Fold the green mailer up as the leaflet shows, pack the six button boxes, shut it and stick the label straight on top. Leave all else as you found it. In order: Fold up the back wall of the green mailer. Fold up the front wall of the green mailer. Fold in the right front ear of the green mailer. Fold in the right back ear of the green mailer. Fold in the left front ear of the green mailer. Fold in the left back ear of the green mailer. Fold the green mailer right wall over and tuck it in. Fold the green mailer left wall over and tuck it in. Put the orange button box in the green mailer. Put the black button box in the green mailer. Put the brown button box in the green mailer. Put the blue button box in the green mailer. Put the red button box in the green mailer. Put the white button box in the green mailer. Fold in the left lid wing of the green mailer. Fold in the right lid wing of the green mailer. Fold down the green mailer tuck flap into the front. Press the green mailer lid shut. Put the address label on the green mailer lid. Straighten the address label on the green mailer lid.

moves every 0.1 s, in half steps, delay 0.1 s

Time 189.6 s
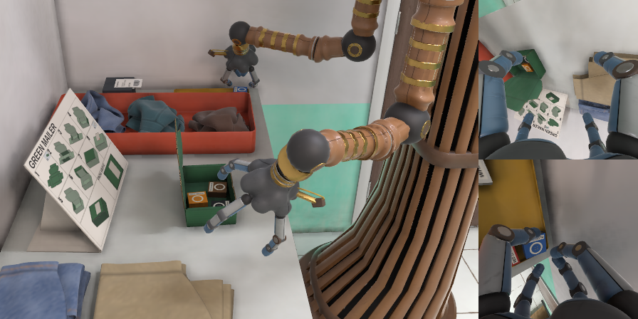C533 R508727766502580560573457553043t500440679i500492668m492503670r441500679e602663682 L510698505460583540551556435181t500600679i600500679m500400679r400500679e607663551

hold
hold
L501500502
L501500502
hold
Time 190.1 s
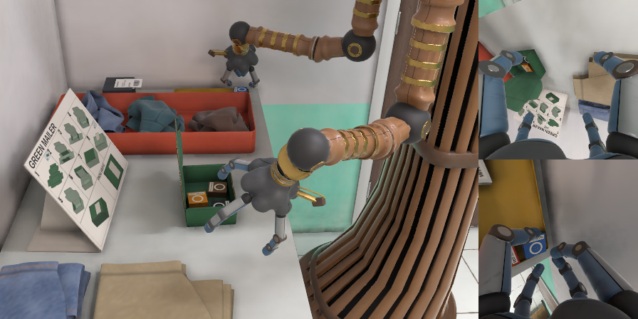C533 R508727766502580560573457553043t500440679i500492668m492503670r441500679e602663682 L510698505460583540551556435181t500600679i600500679m500400679r400500679e608663551

hold
R501514502497498495500
R499526503496496491500
R498530501497496492500
R500530500498498494500
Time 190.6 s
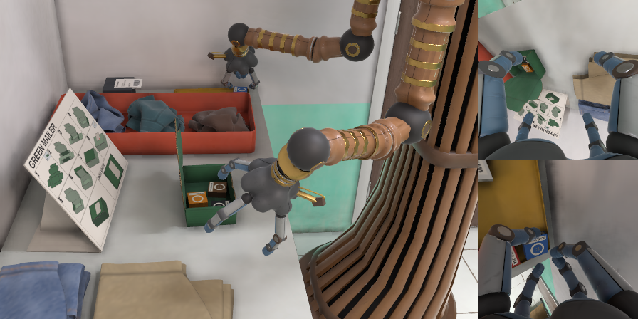C533 R508730766505580559571455555043t500440679i500492668m492503670r441500679e599663682 L510698505460583540551556435181t500600679i600500679m500400679r400500679e608663551

R501524502
R501514502500498500500
R503506501
Rt500499500
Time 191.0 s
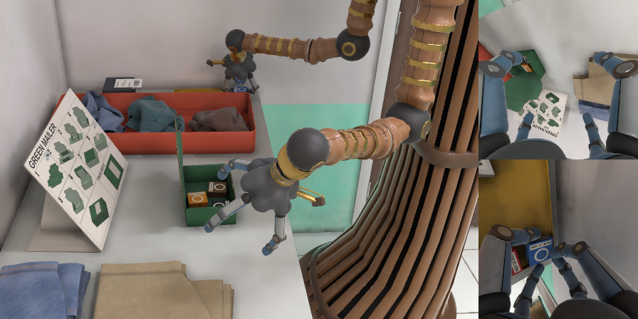C533 R508735767506581559569454556043t500441679i500492668m492503670r441500679e597663683 L510698505460583540551556435181t500600679i600500679m500400679r400500679e608663551

R503502501
Rt500498500
Rr510500500
Rt500516500
Rr510500500
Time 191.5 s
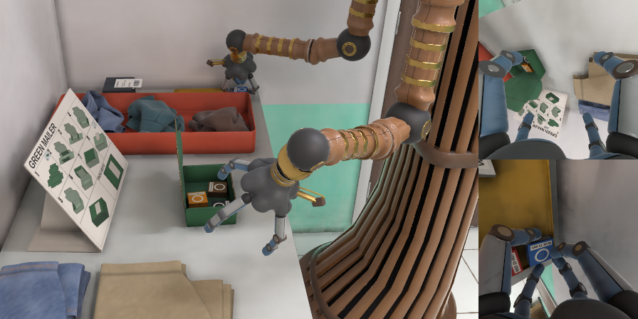C533 R508735766506581559568454557041t500442678i500492668m492503670r442500679e597663682 L510698505460583540551556435181t500600679i600500679m500400679r400500679e608663551

Rr511499500
Rt500508499r511499499
Rr512496498
Rr515493496
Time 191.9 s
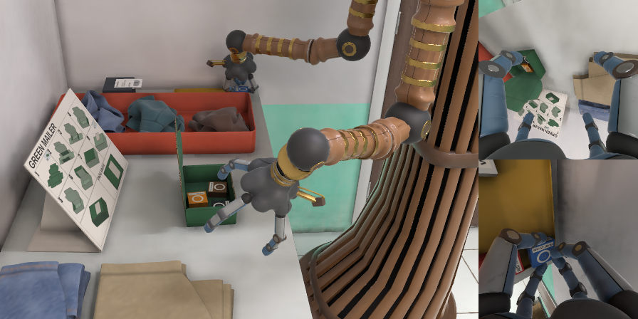C533 R508736767506581559568454557029t500455679i500492668m492503670r449503680e597663682 L510698505460583540551556435181t500600679i600500679m500400679r400500679e608663551

Rt500505499r515490495
Rr515489495
Rr513489495
Rr512489495
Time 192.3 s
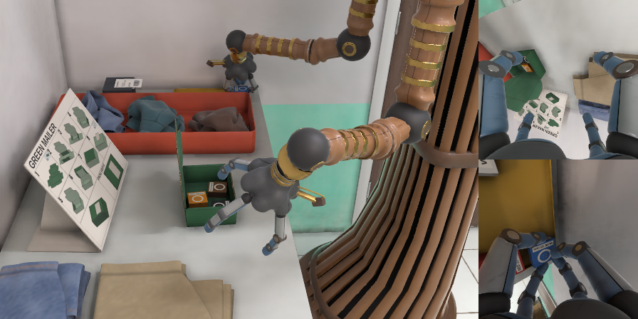C533 R508736767506581559568454557030t500453680i500492668m492503670r453502679e597663682 L510698505460583540551556435181t500600679i600500679m500400679r400500679e608663551

hold
hold
R503472501 Lt500492500i494500500m500506500r505500500
R502440499 Lt500487500i488500500m500512500r511500500
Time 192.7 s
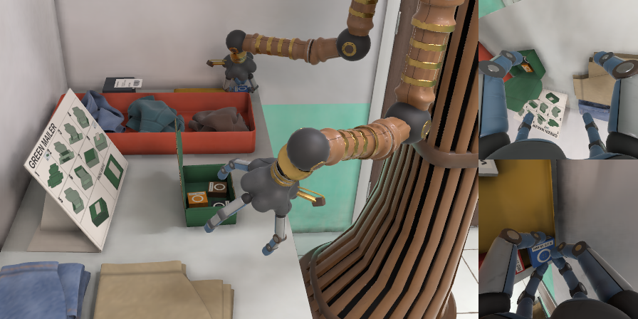C533 R508736767506581559568454557031t500453680i500492668m492503670r453502678e597663682 L510698505460583540551556435181t500600679i600500679m500400679r400500679e608663551

R501408497499500503500 Lt500487500i488500500m500512500r511500500
R502386492499498506500 Li488500500m500512500r511500500
R499384469496492505500 Li488500500m500512500r511500500
R494400442492484503500 Lt500497500i487500500m500512500r511500500
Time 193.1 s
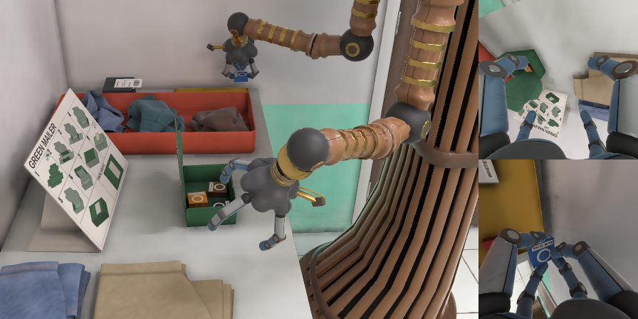C533 R507720766504581559569455557032t500452681i500492668m492503670r453501678e601663682 L510698505460583540551556435156t500587679i589500679m500411679r410500679e608663551

R486436412491476501500 Lt500495500i488500500m500512500r512500500
R483470388490472499500 Lt500492500i488500500m500512500r512500500
R481490377488468500500 Lt500491500i488500500m500512500r512500500
R480498375488466500500 Lt500491500i488500500m500512500r512500500
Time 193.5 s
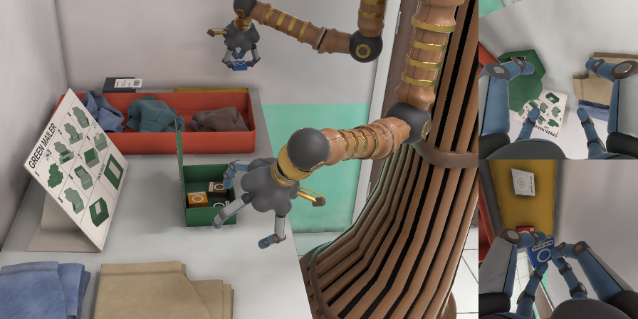C533 R504701747492585553558461571032t500452681i500492668m492503670r453501678e608663680 L510698505460583540551556435134t500581679i573500679m500427679r426500679e608663551

R480500375490466499500 Lt500491500i488500500m500512500r512500500
R480500375491466501500 Lt500491500i488500500m500512500r512500500
R481500377491466504500 Lt500488500i488500500m500512500r512500500
R480500375492464505500 Lt500488500i488500500m500512500r512500500
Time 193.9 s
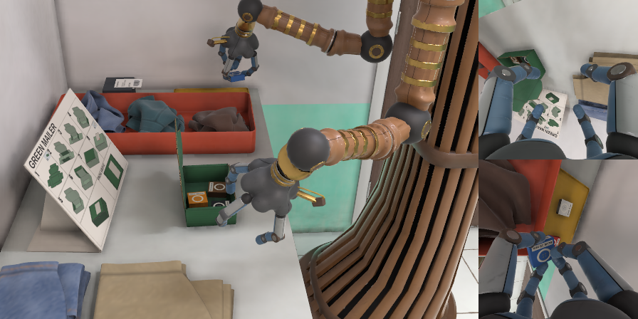C533 R499701718479588543538467587032t500452681i500492668m492503670r453501678e615663679 L510698505460583540551556435109t500570679i559500679m500441679r440500679e608663551

R480502375494464506500 Lt500488500i488500500m500512500r513500500
R480500375494466506500 Lt500488500i488500500m500512500r513500500
R482502376496466505500 Lt500488500i488500500m500512500r513500500
R487504375499464506500 Lt500488500i488500500m500512500r513500500
